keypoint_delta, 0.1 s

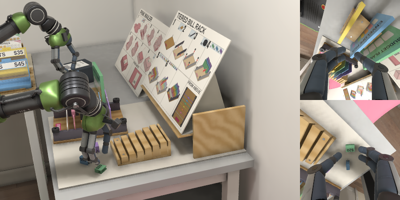R -175 629 1046, 0 100 0, -46 0 -89, 40, tips 0 -29 145, 12 28 146, -12 28 146. L -338 539 1537, 18 96 -19, 70 0 71, 21, tips 0 19 145, 12 -18 147, -12 -19 147. Base. Camera 691, -2 41 91, 100 5 0

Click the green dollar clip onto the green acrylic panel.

R500503501502500503497500495t500500500i500500500m500500500 L500500500497500497503500503t500500500i500501500m500500500 B500500500
